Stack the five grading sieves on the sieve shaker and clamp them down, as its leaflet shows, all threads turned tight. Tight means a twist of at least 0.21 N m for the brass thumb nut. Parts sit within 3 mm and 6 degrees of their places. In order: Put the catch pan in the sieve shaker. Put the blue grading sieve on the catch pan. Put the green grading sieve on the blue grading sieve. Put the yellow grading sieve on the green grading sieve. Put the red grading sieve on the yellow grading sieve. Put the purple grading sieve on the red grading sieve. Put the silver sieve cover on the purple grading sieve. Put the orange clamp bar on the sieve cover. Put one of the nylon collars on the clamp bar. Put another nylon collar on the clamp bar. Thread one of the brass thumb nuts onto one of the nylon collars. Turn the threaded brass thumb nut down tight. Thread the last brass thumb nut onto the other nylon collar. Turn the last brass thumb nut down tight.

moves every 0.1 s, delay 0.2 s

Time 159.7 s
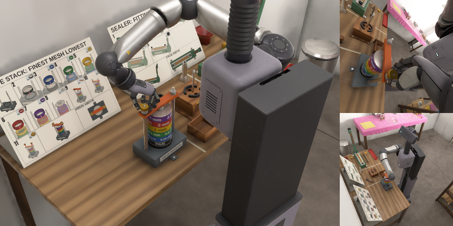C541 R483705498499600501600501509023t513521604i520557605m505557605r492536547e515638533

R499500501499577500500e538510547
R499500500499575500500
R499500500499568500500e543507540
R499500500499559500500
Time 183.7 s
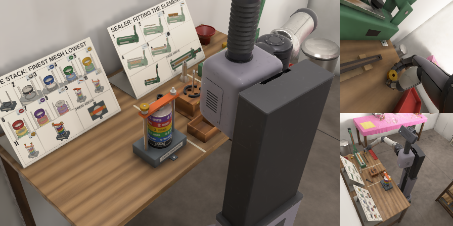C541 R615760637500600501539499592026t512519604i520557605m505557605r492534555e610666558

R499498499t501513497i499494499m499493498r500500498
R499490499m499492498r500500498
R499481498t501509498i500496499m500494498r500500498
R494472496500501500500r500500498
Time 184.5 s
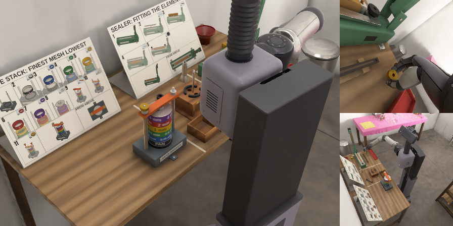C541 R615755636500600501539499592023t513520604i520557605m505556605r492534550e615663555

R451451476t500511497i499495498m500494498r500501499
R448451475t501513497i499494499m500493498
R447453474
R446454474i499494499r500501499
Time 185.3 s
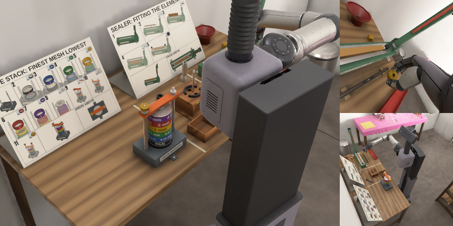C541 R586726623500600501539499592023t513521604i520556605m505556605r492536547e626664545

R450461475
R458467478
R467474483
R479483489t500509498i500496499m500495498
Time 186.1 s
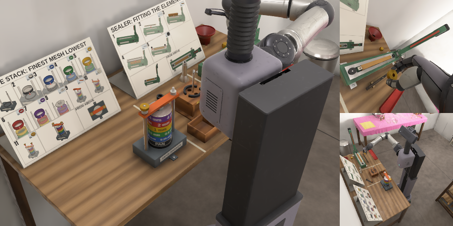C541 R562707611500600500540500592023t513521604i520556605m505556605r492536547e619656552

hold
B499500502
B494499510
B487497521
B480496533
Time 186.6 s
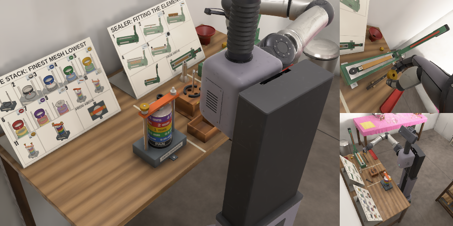C541 R561707610500600500539500592023t513521604i520556605m505556605r492536547e619656552

B475494543
B469493553
B464491562
B460490569
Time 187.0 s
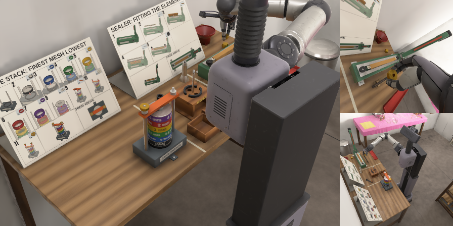C541 R554707606500600500531500595023t513521604i520556605m505556605r492536547e617656553

R501499498 B457489575
B454489579
B453488582
B452487582
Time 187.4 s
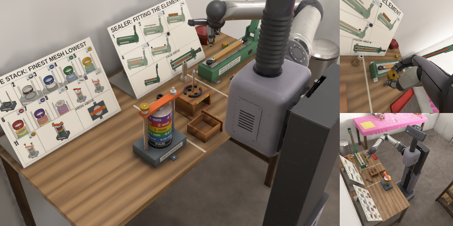C541 R539707594500600500512500599023t513521604i520556605m505556605r492536547e611656554

B453487581
B455488579
B457489575
B460490569
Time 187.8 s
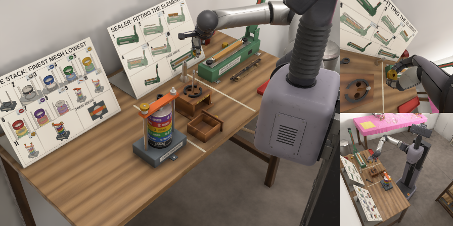C541 R525707575500600500488500599023t513521604i520556605m505556605r492536547e604656553

B465492561
B470493552
B475494542
B481496532
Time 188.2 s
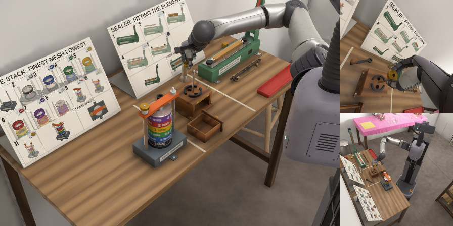C541 R517707557500600500468500595023t513521604i520556605m505556605r492536547e598656551

B488498521
B495499510
hold
hold
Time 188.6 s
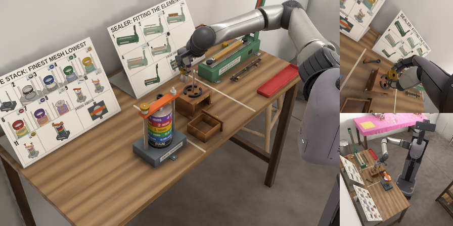C541 R515707548500600500460500591023t513521604i520556605m505556605r492536547e596656550

hold
hold
hold
R497490487500491500500
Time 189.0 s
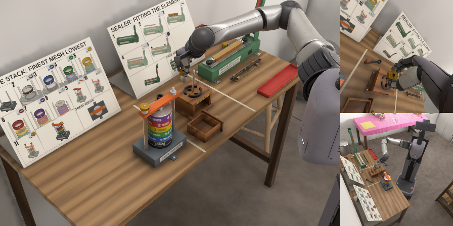C541 R514707547500600500459500591023t513521604i520556605m505556605r492536547e596656550

R492482473500482500500
R487471457500471500500
R484465446500464500500
R482468442500462500500
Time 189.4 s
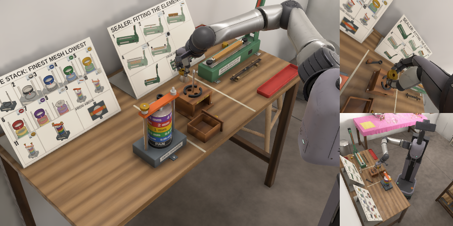C541 R513705545500600500453500588023t513521604i520556605m505556605r492536547e596655550

R483476445501463500500
R486490456500469500500t500511497i499495498
R490502468500476500500t500513497i499494498m500494498
R494506481499485501500m500493498
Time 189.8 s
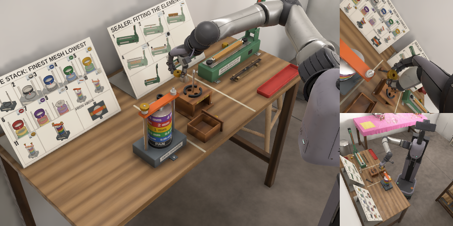C541 R508696529500600500424500564023t513521604i520556605m505556605r492536547e593652549

R497506490t500509498i500496499m500495499
hold
R500501498500499500500
Ri499496499
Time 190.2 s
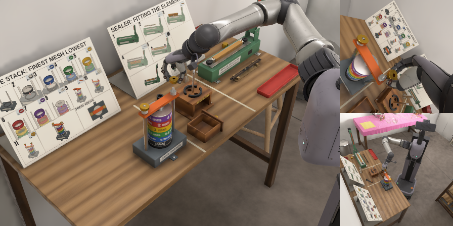C541 R505697521500600500412500547023t512521604i520556605m505557606r492536547e591651549

hold
hold
hold
hold
hold
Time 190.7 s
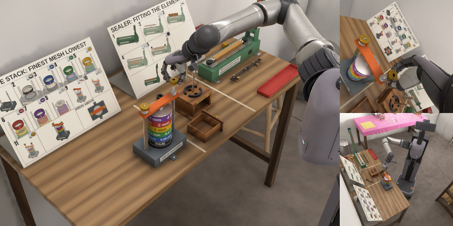C541 R505697521500600500411500546023t512521604i520556605m505557606r492536547e591651549

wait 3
R499503498504500499500
R499506498506500498500
R499510497506500498500
R499510498
R500510499t502509498m500494498
R500509499
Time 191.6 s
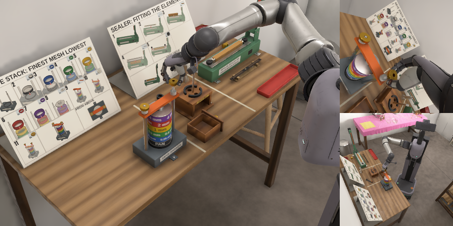C541 R505699520501600504411499546023t512521604i520556605m505557606r492536547e589650549

R500509499
R500508498
R500506499
R500504499
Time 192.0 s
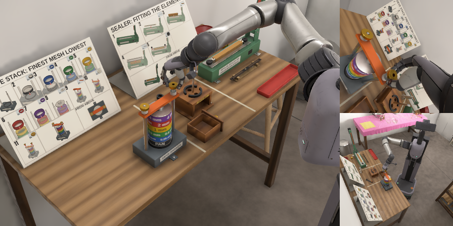C541 R505702520502600506411499546023t513520604i520557605m505556606r492536547e588650548

hold
hold
hold
R500500498501513500500
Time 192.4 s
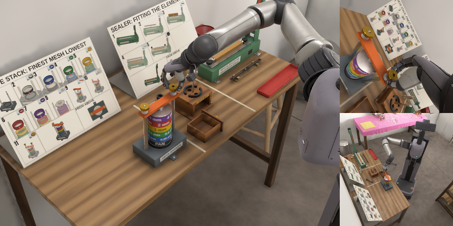C541 R505704521502600506411499546023t513520604i520556605m505556606r492536547e588650548

R500500499500528500500
R500500499500547500500
R500500499500561500500e450480477
R500500499501570500500t501511497i499495499m500494497
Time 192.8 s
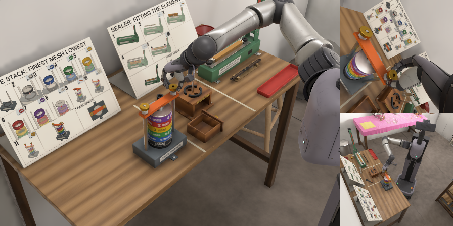C541 R505704521502600506414499551023t513520604i520556605m505557606r492536547e586649547

R500500499501574500500t501513497i499494499m500493497
R500500499501575500500e448486464
R501500499501576500500e454480460
R502500499501576499500e459475456
